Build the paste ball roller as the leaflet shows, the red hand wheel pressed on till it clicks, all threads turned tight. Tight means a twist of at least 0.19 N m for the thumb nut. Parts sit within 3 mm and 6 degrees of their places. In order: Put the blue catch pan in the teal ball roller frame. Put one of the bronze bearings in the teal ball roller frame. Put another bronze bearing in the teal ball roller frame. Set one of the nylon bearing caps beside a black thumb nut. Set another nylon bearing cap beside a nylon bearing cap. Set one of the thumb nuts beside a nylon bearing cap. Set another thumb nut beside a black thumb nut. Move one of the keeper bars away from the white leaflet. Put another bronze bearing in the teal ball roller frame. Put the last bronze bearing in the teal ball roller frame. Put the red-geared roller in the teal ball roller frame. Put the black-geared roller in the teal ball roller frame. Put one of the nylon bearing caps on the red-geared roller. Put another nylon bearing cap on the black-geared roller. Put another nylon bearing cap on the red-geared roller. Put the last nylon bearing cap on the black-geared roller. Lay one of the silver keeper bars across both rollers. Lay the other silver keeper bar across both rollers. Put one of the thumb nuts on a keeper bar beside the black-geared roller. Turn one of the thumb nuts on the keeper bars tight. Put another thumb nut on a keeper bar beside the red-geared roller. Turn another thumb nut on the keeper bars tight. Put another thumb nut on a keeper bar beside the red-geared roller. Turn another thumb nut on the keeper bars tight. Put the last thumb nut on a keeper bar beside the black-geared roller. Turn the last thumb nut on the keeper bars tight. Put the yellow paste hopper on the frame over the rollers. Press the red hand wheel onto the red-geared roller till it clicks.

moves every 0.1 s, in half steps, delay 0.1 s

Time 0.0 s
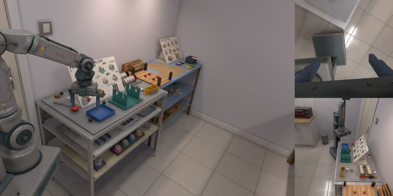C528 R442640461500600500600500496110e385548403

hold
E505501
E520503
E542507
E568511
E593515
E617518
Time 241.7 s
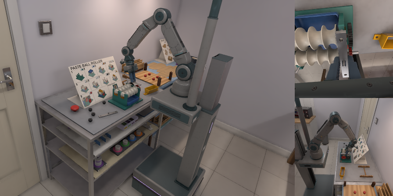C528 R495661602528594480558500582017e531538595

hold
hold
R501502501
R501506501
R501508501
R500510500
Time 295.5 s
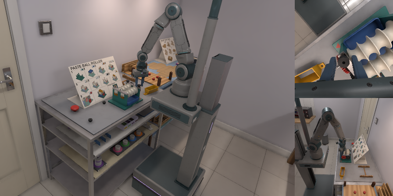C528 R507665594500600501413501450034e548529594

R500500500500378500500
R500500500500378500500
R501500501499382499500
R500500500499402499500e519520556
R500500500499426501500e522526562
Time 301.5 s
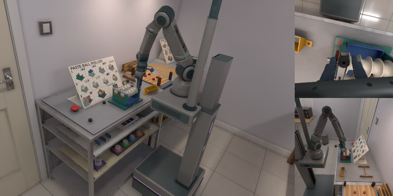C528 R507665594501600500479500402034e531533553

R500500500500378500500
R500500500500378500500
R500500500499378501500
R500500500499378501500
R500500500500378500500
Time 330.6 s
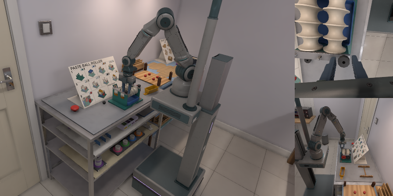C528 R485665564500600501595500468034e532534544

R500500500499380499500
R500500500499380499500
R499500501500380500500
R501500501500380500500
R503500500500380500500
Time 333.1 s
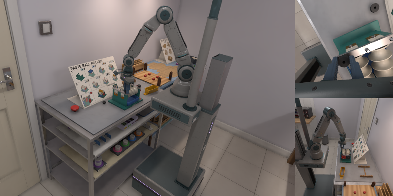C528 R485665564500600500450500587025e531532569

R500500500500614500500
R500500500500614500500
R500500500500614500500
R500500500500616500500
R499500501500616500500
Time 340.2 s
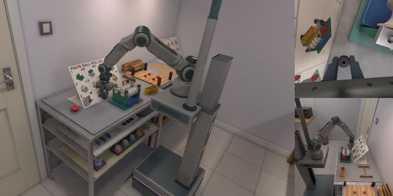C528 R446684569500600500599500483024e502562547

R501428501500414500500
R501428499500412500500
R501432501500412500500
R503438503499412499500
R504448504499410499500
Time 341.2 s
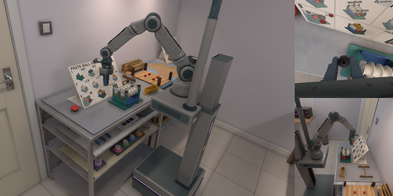C528 R449658571500600500517500599024e516544564

R517500511500410500500
R516500512500412500500e509492525
R516500512500412500500
R517500511500410500500
R519500512500410500500
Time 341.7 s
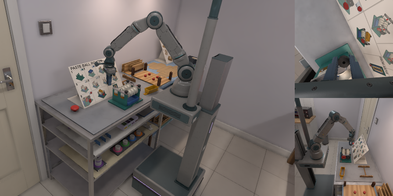C528 R453658574500600500441500581024e519541571

R519500512500412500500
R519500512500412500500
R516500512500412500500
R516500512500410500500
R517500511500410500500
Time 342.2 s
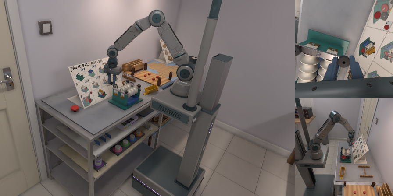C528 R458658577500600500401500514024e522540580

R517498511500412500500
R517500511500414500500
R514504511500426500500
R512510508500442500500
R507512504500466500500
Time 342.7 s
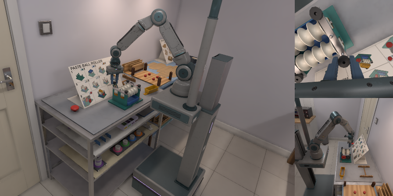C528 R462658579500600501417501444024e525540589

R503512500
R500510500
R500508500
hold
hold
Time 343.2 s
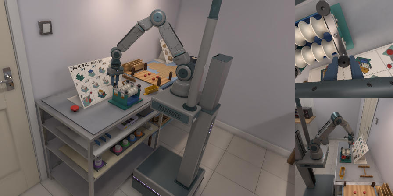C528 R462661580500600501423501436024e524541591

hold
R500502500
R500504500
R500508500499498501500
R500510500
R501512501500500500500
R503512500
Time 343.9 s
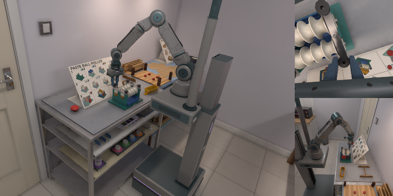C528 R462663580500600500423500436024e524542591

R501512499
hold
hold
hold
R500500500499546499500
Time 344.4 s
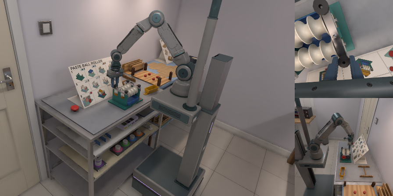C528 R463665580500600501423500436024e523543591

R500500500499592499500
R500500500500616500500
R500500500500616500500
R501500501500616500500e494494453
R501500501500616500500
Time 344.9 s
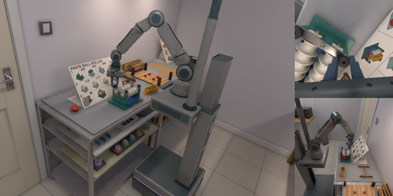C528 R462665580500600500400500503024e522541584

R501500501500618500500
R501500501499616499500
R501500501499616499500
R501500501499616499500
R501500501499616499500
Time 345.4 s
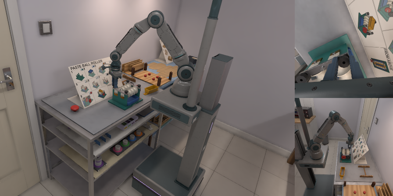C528 R462665580500600500453500588024e520540574

R503500500499616499500
R501500499499618499500
R501500499499618499500e493506452
R501500499500616500500
R501500499500616500500
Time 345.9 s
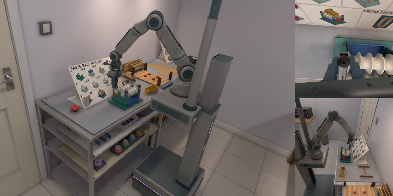C528 R462665580500600500553500585024e519541563

R501500499500616500500
R500500500500616500500
R500500500500616500500
R500500500500616500500
R500500500500616500500
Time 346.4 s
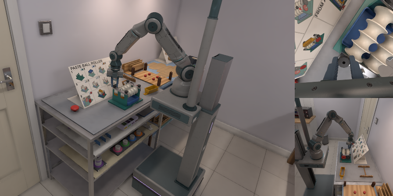C528 R463665580500600500600500497024e517543552

R500500500500616500500
R500500500500616500500
R500500500500616500500
R500500500500616500500e492526451
R500500500500616500500
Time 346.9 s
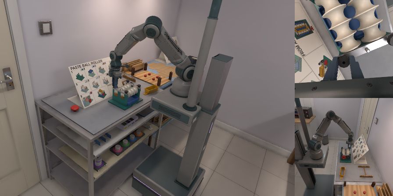C528 R463665580500600500548500412024e516548541

R500500500500618500500
R499500501500614500500
R499500501500596500500
R499500501500572500500
R499500501500540500500
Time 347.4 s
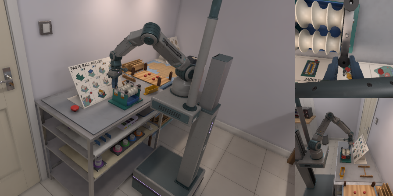C528 R463665580500600500453500412024e514555531

hold
R499500501500502500500
hold
R500500500
hold
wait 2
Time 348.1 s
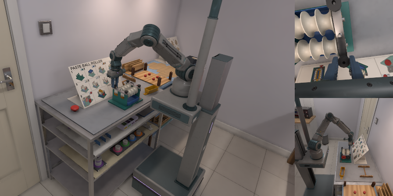C528 R463665580500600500438500422024e514556529

R500500500500500500500
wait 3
R500500500500500500510
hold
hold
R501500501500468500500
R500500503500422500500
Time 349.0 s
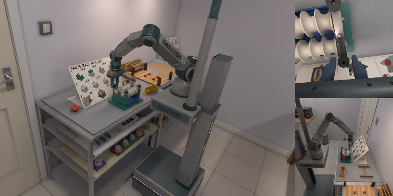C528 R463665580500600500437500422034e514556529

R500498503500390500500
R500498500500380500500
R500500500500378500500
R500500500500378500500
R500500500500378500500
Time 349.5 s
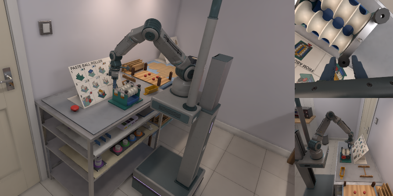C528 R463665580500600500522500402034e515549539

R500498500499378501500
R500500500499378501500e507482542
R500500500500378500500
R501500499500378500500
R500498500500378500500
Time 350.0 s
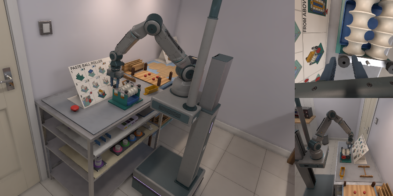C528 R463665580500600500597500475034e517544550

R501500501500378500500
R500500500500378500500
R500500500500378500500
R499498501500378500500
R501500501500380500500
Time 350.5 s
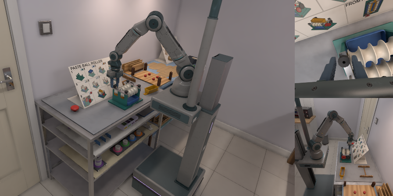C528 R462665580500600500567500575034e519541562

R501500499500380500500
R501500499500378500500
R500500500500378500500
R501500501500378500500
R500500500500378500500e502502535
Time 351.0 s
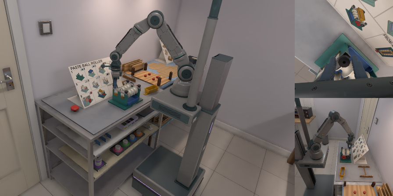C528 R463665580500600500465500594034e520540573

R500500500500378500500
R500500500500378500500
R501500501500380500500
R501500501500380500500
R500500500500378500500
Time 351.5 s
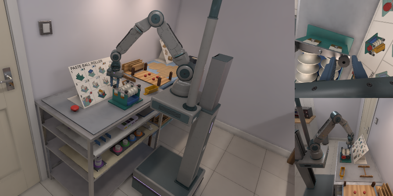C528 R463665580500600500401500512034e521541583

R500500500500378500500
R500500500500378500500
R500500500500378500500
R500500500500378500500
R500500500500380500500e505516541
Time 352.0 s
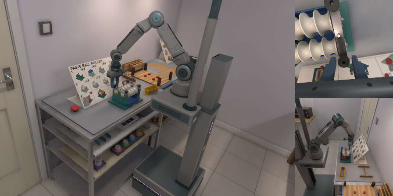C528 R462665580500600501444501417034e523544595

R500500500500392500500
R501500499499414499500e504520542
R501500501499446499500e504520542
R500500503499476501466
R500500500499524501500
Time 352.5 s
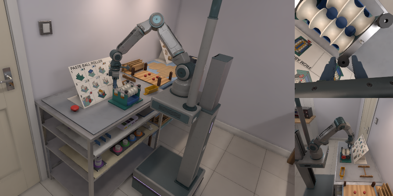C528 R463665580501600500525500403034e524549606

R500500500500578500500
R500502500500612500500
R500502500500622500500
R500502500501622499500
R500502500501622499500
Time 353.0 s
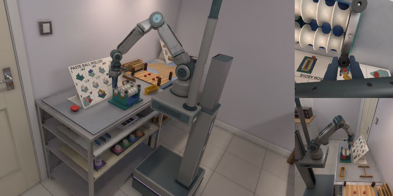C528 R463665580500600500461500408025e523546599

R500502500500622500500
R500502500500622500500
R500502500500622500500
R501502501500622500500
R501502501500622500500
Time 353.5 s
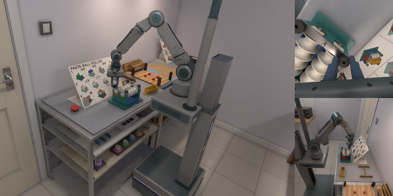C528 R462665580500600500400500492025e522542588

R501500501501622499500
R501500501499622499500
R501500501499622499500
R501500501499622499500
R501500501500622497500
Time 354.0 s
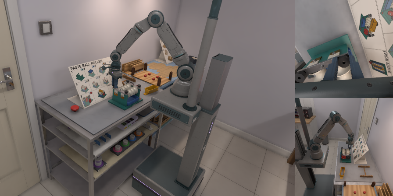C528 R462665580500600500447500585025e521540577

R503500500500622497500e493502452
R503500500500622500500
R501500499500622500500
R501500499500620500500
R501500499500620500500
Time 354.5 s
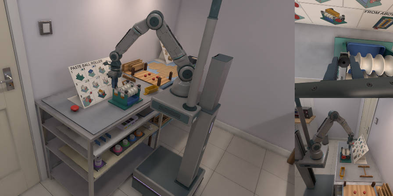C528 R462665580500600500551500586025e519541566

R501500499500622500500
R501500499500622500500
R500500500500622500500
R500500500500622500500
R500500500500622500500
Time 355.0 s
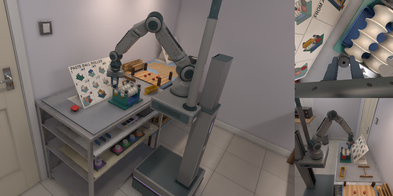C528 R463665580500600500600500494025e518543555

R500500500500622500500e492518451
R500500500500622500500
R500500500500622500500
R500500500500622500500
R500500500500620500500
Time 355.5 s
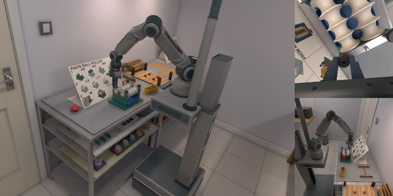C528 R463665580500600500541500409025e516547543

R500500500500620500500
R499500501500608500500
R499500501500588500500e493526463
R499500501500556500500
R499500501500526500500
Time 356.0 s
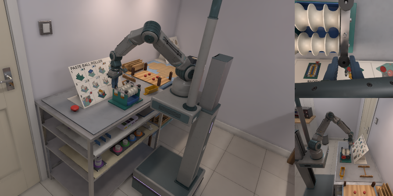C528 R463665580500600500447500415025e514553533

hold
hold
R499500501500498500510
hold
hold
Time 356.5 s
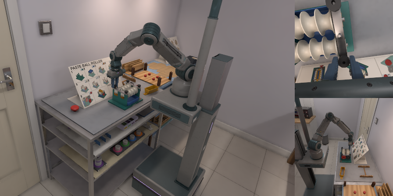C528 R463665580500600500437500422026e514555531

hold
R501500499500488500500
R501500499500448500500
R501500501500408500500
R500500503500390500500
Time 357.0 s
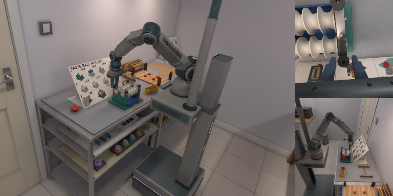C528 R462665580500600500450500414035e514553533

R500500500500386500500
R501500499500384500500
R501500501500384500500
R499500501500384500500
R500500500500384500500
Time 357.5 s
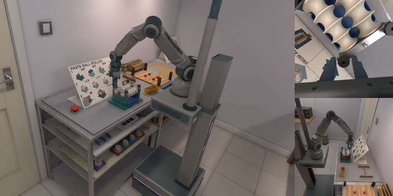C528 R463665580500600501547500412035e516547544

R501500499500386500500
R501498501500386500500
R500498500499386499500
R500500500499384499500
R500500500500384500500
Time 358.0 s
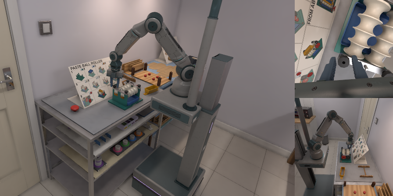C528 R462665580500600500600500495035e518543555

R500500500500386500500e505494535
R500500500500386500500
R500500500500386500500
R501500501500384500500
R501500501499384499500
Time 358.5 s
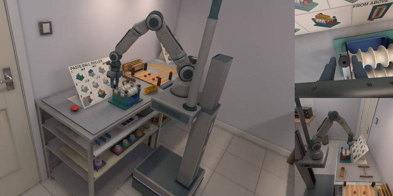C528 R462665580500600501556499583035e519541565

R500500500499386499500
R500500500500386500500
R501500499500384500500
R500498500500384500500
R500500500500386500500
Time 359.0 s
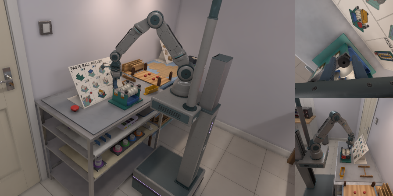C528 R462665580500600500457500590035e520541576

R501500501500386500500
R501500501500386500500e504504534
R500500500500384500500
R500500500500384500500
R500500500500386500500
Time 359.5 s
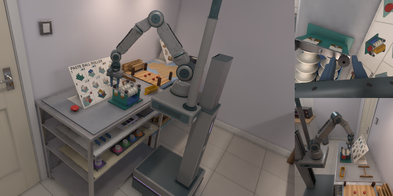C528 R462665580500600501400500509035e521542586

R501500501500386500500
R500500500500390500500
R500500500497408500500
R500500500499432499500
R500500500500462500500
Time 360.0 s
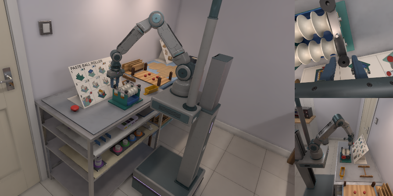C528 R462665580500600500436500423035e523545596

R499500499500498500465
R501500499500550500500
R501500501500594500500
R500500500500616500500
R500500500500620500500
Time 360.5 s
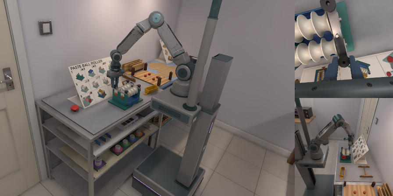C528 R462665580500600500424500435024e522544595

R500500500500620500500
R500500500500620500500
R500500500500618500500
R500500500501618499500e493492449
R500500500501618499500
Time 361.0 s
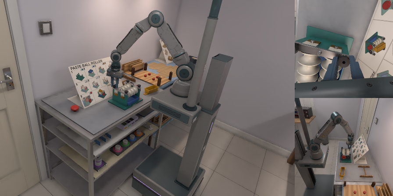C528 R462665580500600500406500535024e521541584

R500500500500618500500
R500500500500618500500
R500500500500620500500
R500500500500620500500
R500500500500618500500
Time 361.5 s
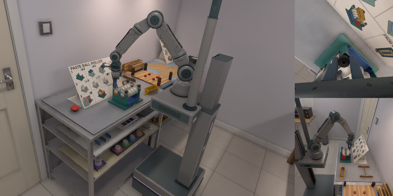C528 R462665580500600500486500599024e520540573

R500500500500618500500
R500500500500618500500
R500500500500618500500
R500500500500618500500
R500500500500620500500
